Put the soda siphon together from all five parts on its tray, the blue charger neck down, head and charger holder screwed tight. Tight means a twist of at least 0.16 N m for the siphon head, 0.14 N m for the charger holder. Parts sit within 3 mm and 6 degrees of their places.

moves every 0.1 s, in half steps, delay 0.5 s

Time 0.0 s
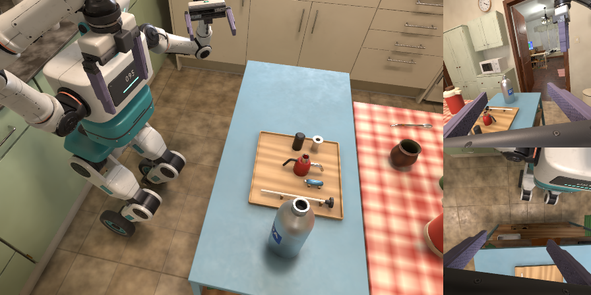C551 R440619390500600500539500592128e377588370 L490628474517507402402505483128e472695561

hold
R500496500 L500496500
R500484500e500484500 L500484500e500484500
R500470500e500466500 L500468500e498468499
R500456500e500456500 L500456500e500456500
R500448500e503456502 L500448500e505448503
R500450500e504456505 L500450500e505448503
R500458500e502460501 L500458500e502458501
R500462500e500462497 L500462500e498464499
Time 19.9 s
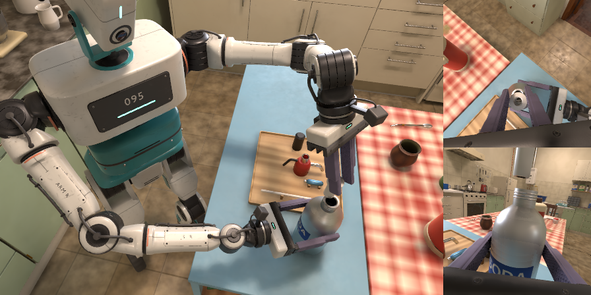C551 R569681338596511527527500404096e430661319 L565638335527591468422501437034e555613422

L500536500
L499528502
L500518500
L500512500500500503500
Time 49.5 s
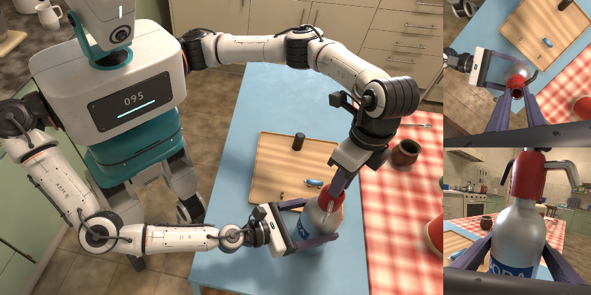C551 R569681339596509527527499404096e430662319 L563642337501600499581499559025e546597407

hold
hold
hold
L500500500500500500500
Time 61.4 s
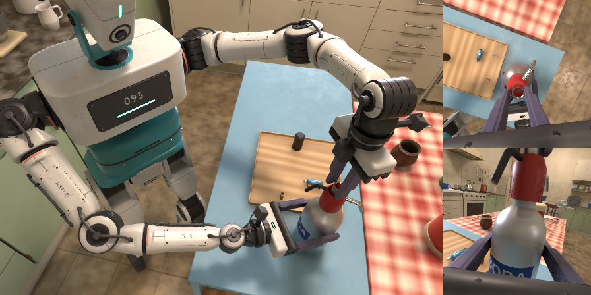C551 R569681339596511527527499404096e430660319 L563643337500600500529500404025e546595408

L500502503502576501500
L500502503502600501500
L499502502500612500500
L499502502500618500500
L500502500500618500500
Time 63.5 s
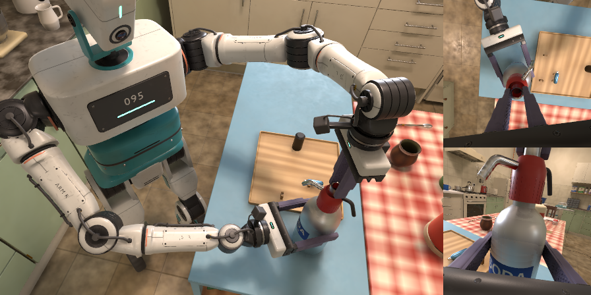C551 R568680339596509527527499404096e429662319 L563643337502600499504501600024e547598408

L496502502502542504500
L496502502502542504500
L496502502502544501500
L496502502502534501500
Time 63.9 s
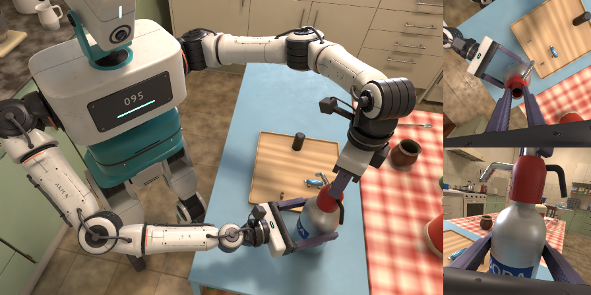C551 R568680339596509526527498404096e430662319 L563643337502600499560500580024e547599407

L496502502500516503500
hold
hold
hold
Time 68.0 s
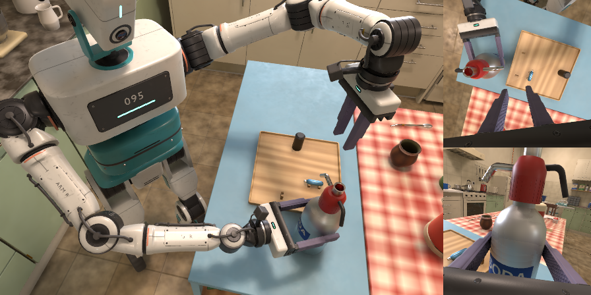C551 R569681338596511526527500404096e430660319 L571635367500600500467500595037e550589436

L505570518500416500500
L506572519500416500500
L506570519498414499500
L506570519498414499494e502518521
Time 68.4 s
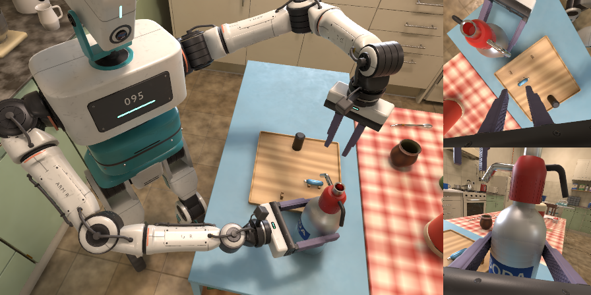C551 R569681338596511526526500404096e430660318 L573650371500600500417500556037e552595443

L506570519500416500500
L506570519500416500500
L506570519500416500500e503534520
L505566518498418499500
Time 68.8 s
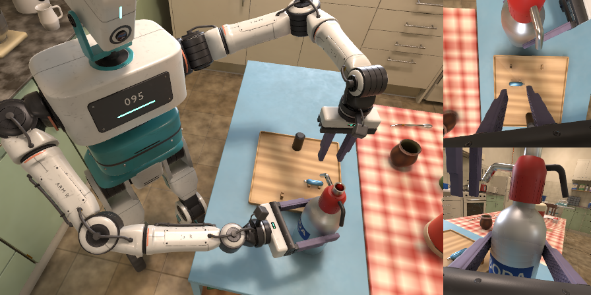C551 R569681338596511526526500404096e430660318 L574666376500600501400500494039e553600447

L504558515498428499500
L504548512500442500500
L503534510500458500500
L503522507500474500500
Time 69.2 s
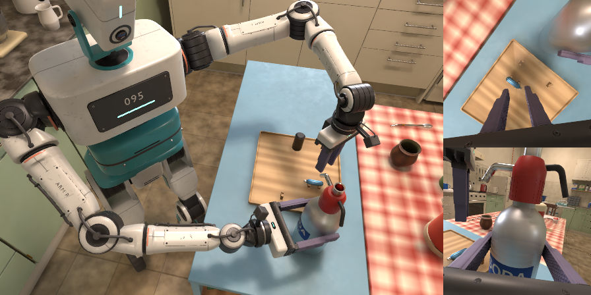C551 R569681338596511526526500404096e430660318 L575681380500600501424500435033e554604451

L500510503500488500500
hold
hold
L500510500
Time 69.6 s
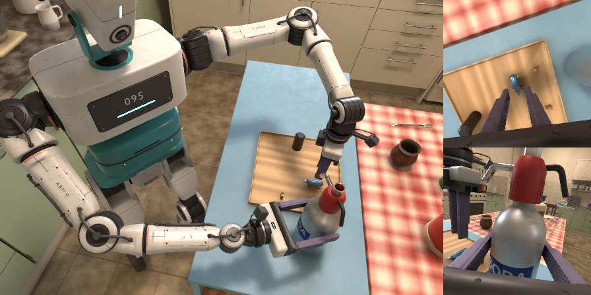C551 R569681338596511526526500404096e430660318 L576694383500600500468500405033e555610453

L501522498
L500536497500502500500
L498544499
L500546500500502500500e502522497
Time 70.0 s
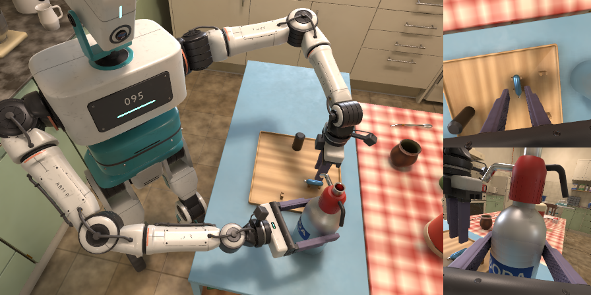C551 R569681338596511526526500404096e430660319 L576697384500600500481500402033e555611454

L502540501e503520492
L500528500
L501514498
L500506500
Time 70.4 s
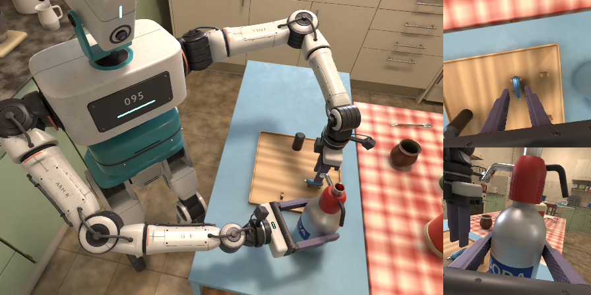C551 R569681338596511526526500404096e430660318 L576702384500600500480500402033e555612452

hold
hold
L500500500500500500467
hold
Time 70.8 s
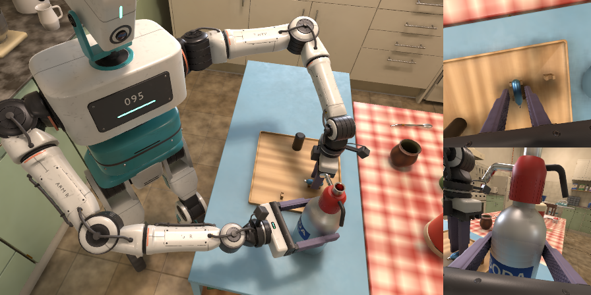C551 R569681338596511526526500404096e430660318 L576710384499600500479500402033e556615451

hold
hold
hold
hold
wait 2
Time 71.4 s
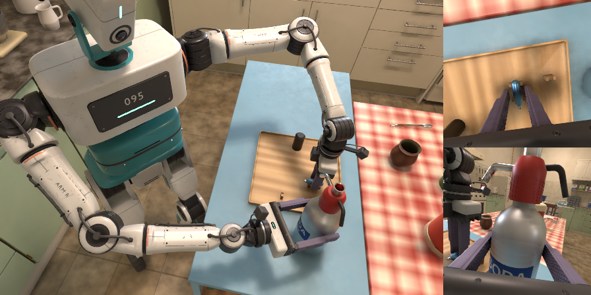C551 R569681338596511526526500404096e430660318 L576711384500600500479500402033e556616451

L500490500
L500476500
L500454497497502500500
L499434492493508500500
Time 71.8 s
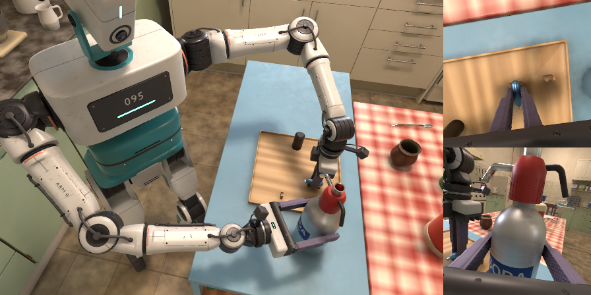C551 R569681338596511526526500404096e430660318 L576711384500600500479500402017e556616451

L498412486483518500500
L495396479470526501500
L492382470457538499500
L490374461447548495500
L491368457440552487500
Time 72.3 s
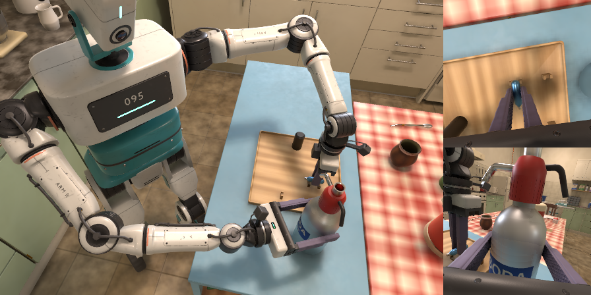C551 R569681338596511526527500404096e430660318 L576705384500600499478499402017e555614453

L491366457435552481500
L490364456434550475500
L488364455433546470500
L486376446432540464500
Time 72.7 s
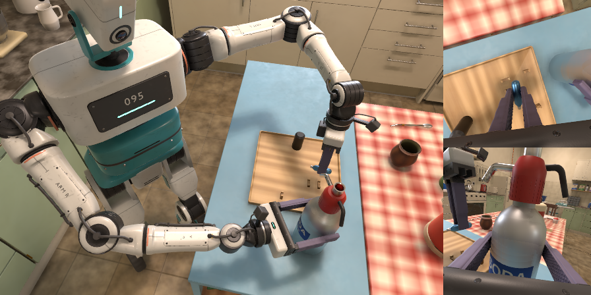C551 R569681338596511526527500404096e430660318 L575683379499597478459479411017e551614465

L483396437433534460500
L480430427437526461500
L477456422443520462500
L478474428451514465500
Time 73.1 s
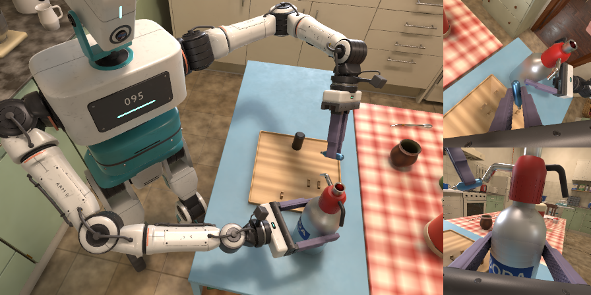C551 R569681338596511526527500404096e430660318 L573654370495577437426454451017e545618479

L483490441462508473500
L486500451472504480500
L485502455475502483500
L486504458477502484500
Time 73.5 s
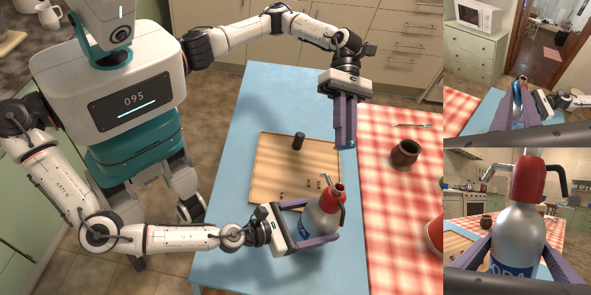C551 R569681338596511526526500404096e430660319 L569631357492541409406466494017e542620484

L489504463480502483500
L495500477486500488500
hold
hold
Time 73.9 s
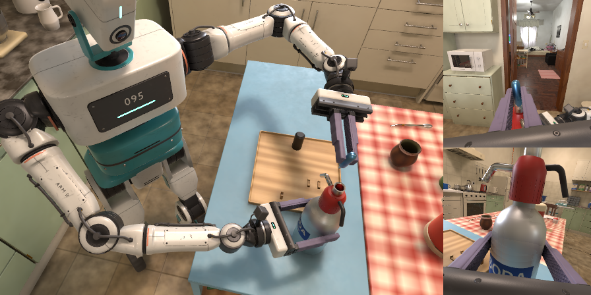C551 R569681338596511526526500404096e430660318 L565627343490514401401487508017e545620480

L500500500
hold
hold
L500504500
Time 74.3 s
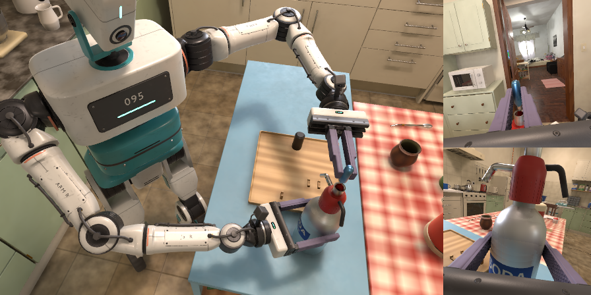C551 R569681338596511526526500404096e430660318 L563627336490501400400500510017e548620475

L500508500
L500518500
L500528500
L500528500
L500528500
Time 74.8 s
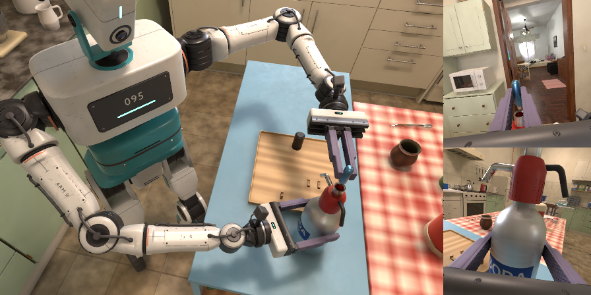C551 R569681338596511526526500404096e430660318 L563627336490501400400500510017e548620474

L502522501e504498498
L500516500e504498498
L500508500e503500500
hold
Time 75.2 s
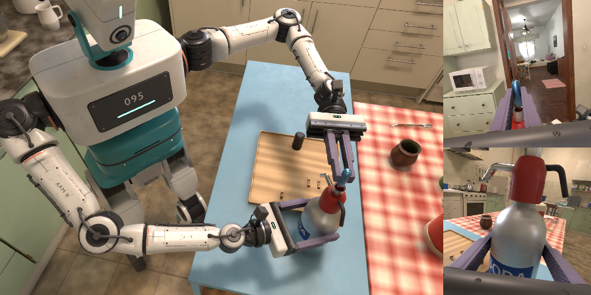C551 R569681338596511526526500404096e430660318 L563631336490501400400500510017e548620474

hold
L497504500500500500519
hold
hold
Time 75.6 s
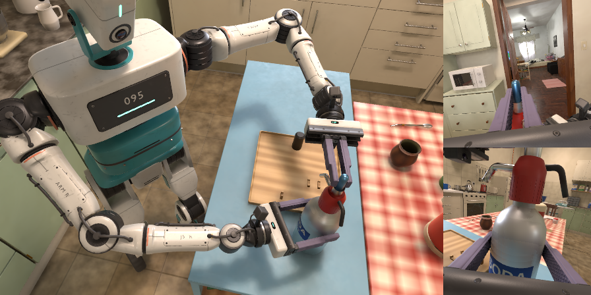C551 R569681338596511526527500404096e430660319 L563636336491501400400500509017e548621473

L500504500
hold
hold
hold
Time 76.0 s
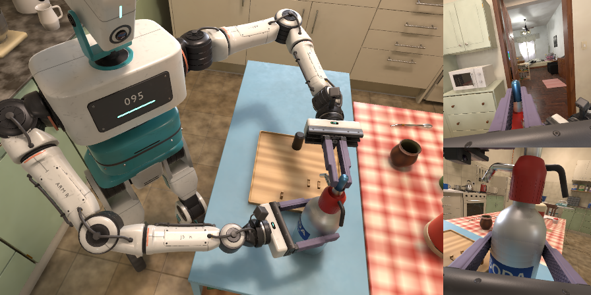C551 R569681338596511526527500404096e430661319 L563636336491500400400500509017e548621474

L501492506
L502484514
L503480527505500503500
L502482538510500510505
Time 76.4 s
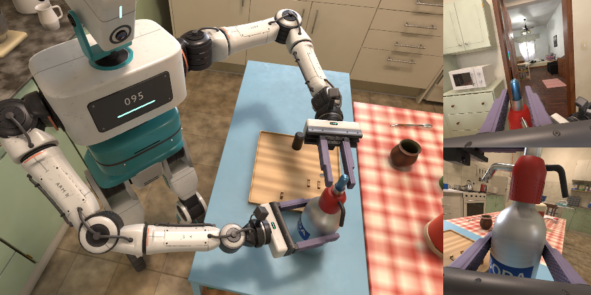C551 R569681338596511526527500404096e430660319 L563636336491500400400500509036e548621474

L501496547518500515500
L502512553523498519500
L505520555528496522500
L505538562536494528500
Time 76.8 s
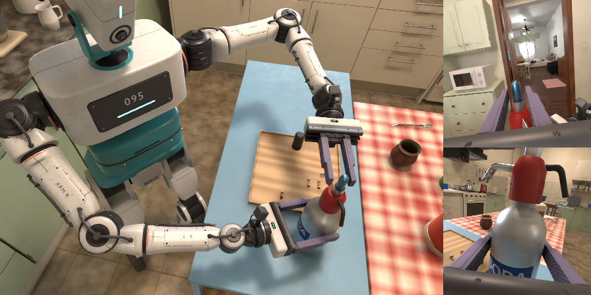C551 R569681338596511526527500404096e430660319 L563635337491501400400500509036e547621475

Re499502502 L504556571545490534500e471488534
L506566582551486539500
L506578595560478543505
L508584606565468543504
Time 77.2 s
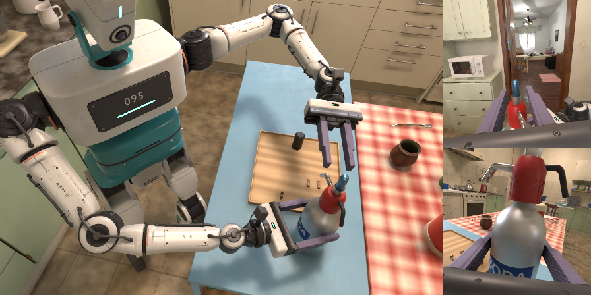C551 R569681338596511526527500404096e430660319 L564633347491512401401489508041e542621484

L508588613566462542500
L507588615567458537506
L507586615567454533500
L506584617566450527504
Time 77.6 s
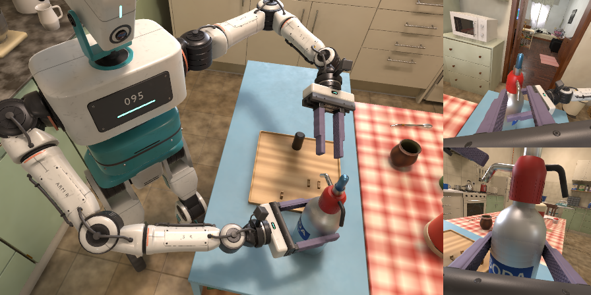C551 R569681338596511526527500404096e430660319 L564644363491540409407465493041e536619491

L506580617565446519500
L505574611561446514500
L504562596553452508500e515504486
L503550576542462503500e515506486
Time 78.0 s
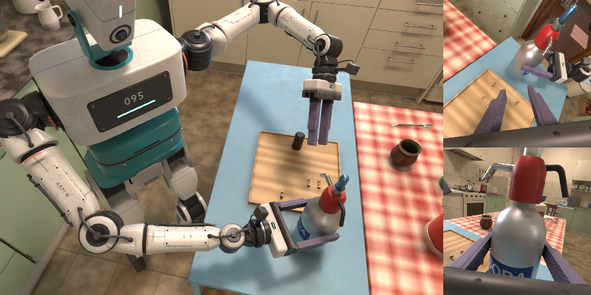C551 R569681338596511526527500404096e430660319 L566663388495576436429452449045e531616495

L500536552529474501500e510508493
L500522532517486500505e506506495
L499508512507494500500e505500493
L499502502e503498495
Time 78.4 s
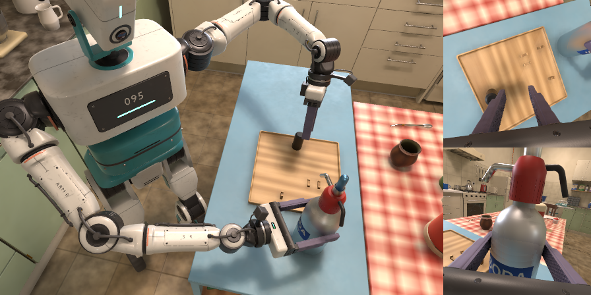C551 R569681338596511526527500404096e430660319 L568680413499597476464478409049e532613495

L500500500500500500497
hold
hold
hold
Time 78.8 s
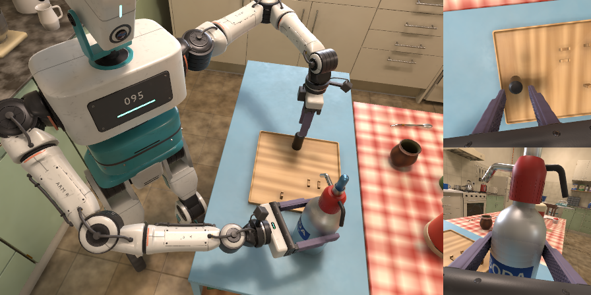C551 R569681338596511526527500404096e430660319 L568688425500600499485499401049e534614493

hold
L500510500
L500520500
L500534500
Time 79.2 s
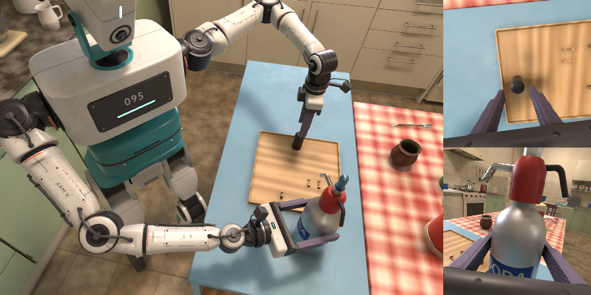C551 R569681338596511526527500404096e430661319 L568688426500600500486500401051e534614493

L500546500
L501554498
L501554498
L500546500
L500536500
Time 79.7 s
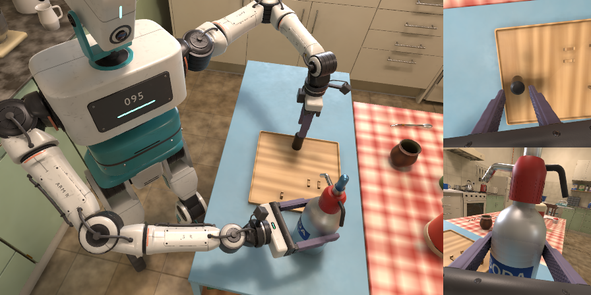C551 R569681338596511526527500404096e430661319 L568690426500600500486500401051e534614492

L500524500
L500514500
L500506500
hold
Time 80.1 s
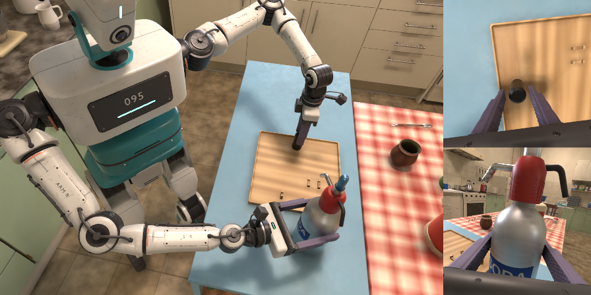C551 R569681338596511526527500404096e430661319 L568702426500600500486500401051e536615491

hold
L500500500500500500460
L500500500500500500460
L500500500500500500460
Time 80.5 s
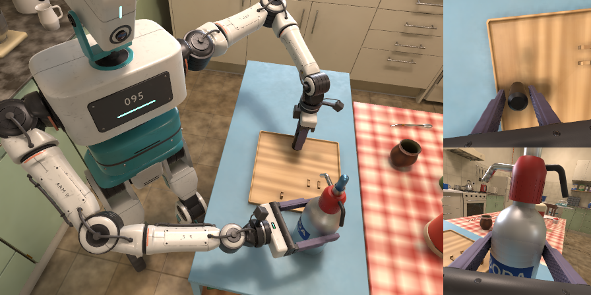C551 R569681338596511526527500404096e430661319 L568707426500600500486500401051e537615490

L500500500500500500460
L500500500500500500490
L500500500500500500490
L500500500500500500490
hold
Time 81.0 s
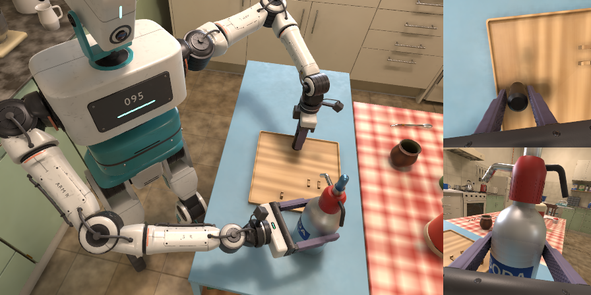C551 R569681338596511526527500404096e430661319 L568708426500600500486500401035e537615490

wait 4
L500488497
L500476497500498500500
L499460487500492500500
L497444476500486500500
L497426459502478501500
L496414443502468501500
L496410429502460501500
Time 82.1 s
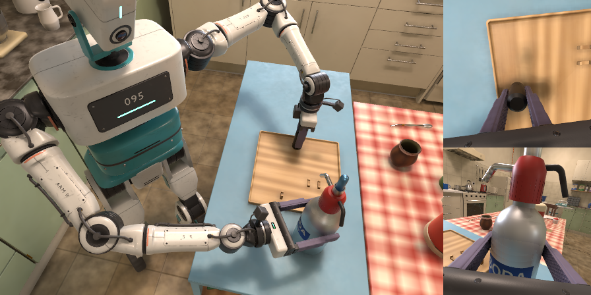C551 R569681338596511526527500404096e430661319 L568706425500600500486500401034e537615490

L495408421500454500500
L494408415500452500500
L495408413500450500500e550514405
L495408413500450500500e544498396
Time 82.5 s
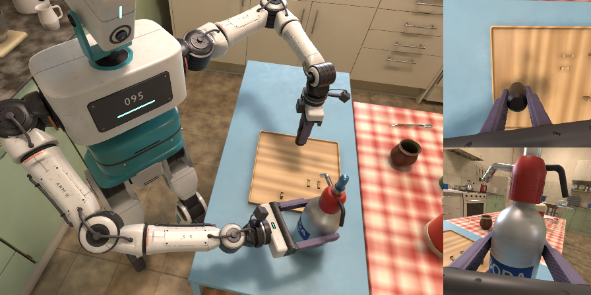C551 R569681338596511526527500404096e430661319 L568692419500600500500500400034e538616489

L495406413500452500500e536484393
Re502500501 L494408415500452500500e525460395
L494408415500450500500e513430406
L495406413501450498500e500414414
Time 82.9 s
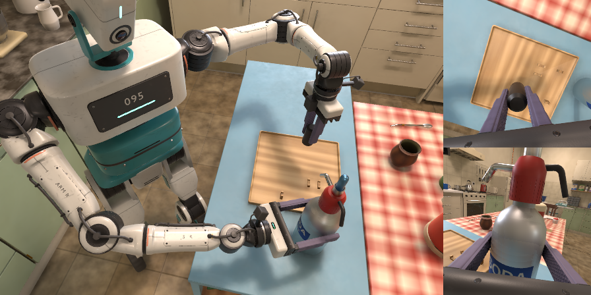C551 R569681338596511526526500404096e430661319 L567672401500600500534500406034e548622475

L495406413500452497500e488408413
L495410413498452499500e477412415
L495416411498452499500e465416414
L494432405498452499500e455422407
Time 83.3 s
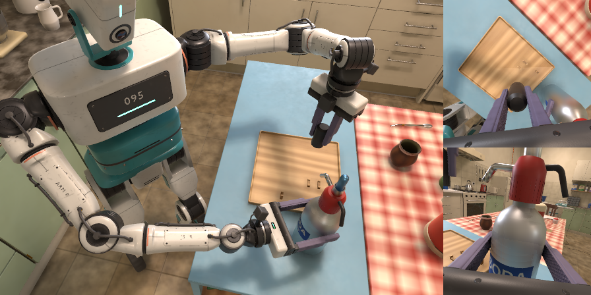C551 R569681338596511526527500404096e430660319 L566651382499600500566501425034e555618452

L493450402498454499500e445432405
L495470411498460499500e441448410
L497486422500466497500e443468418
L500498441500476497500e455486436
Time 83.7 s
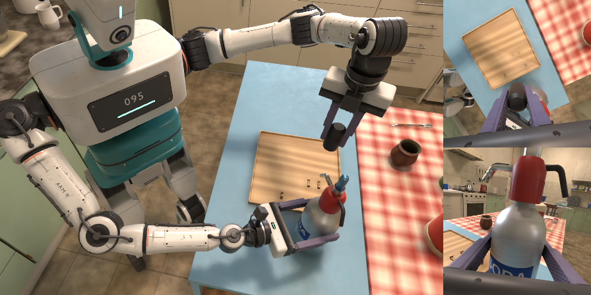C551 R569681338596511526526500404096e430660319 L565631364499600501589501454034e553598432

L500502461498486499500e471498458
L501502481498494499500e487500481
L500502493498498499500
hold
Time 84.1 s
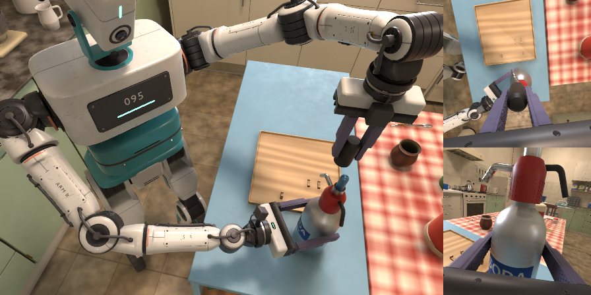C551 R569681338596510526526500404096e430660319 L563621344499600501599501486034e542583411

hold
L500504503
L500510503
L500520500
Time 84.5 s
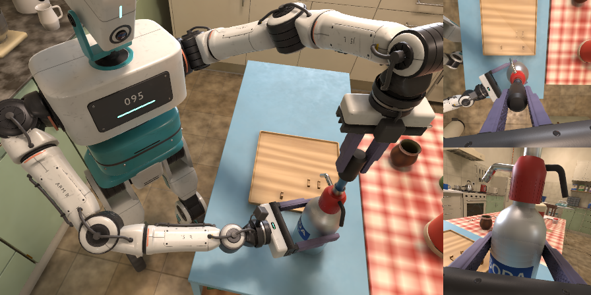C551 R569681338596510526527500404096e430660319 L563621336500600501600500495034e535581400

L500528500
L499532502
L499534502499500502500
L500530500
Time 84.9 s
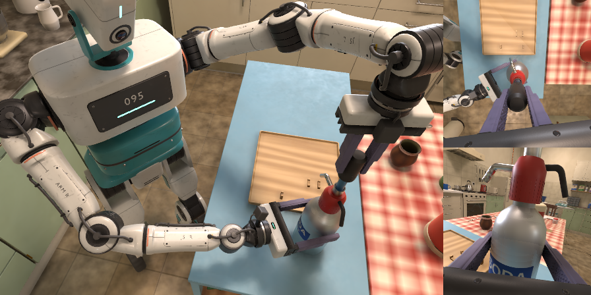C551 R569681338596510526527500404096e430660319 L563622337500600500600500496034e535581401

L500522500
L500514500
L500510500
hold
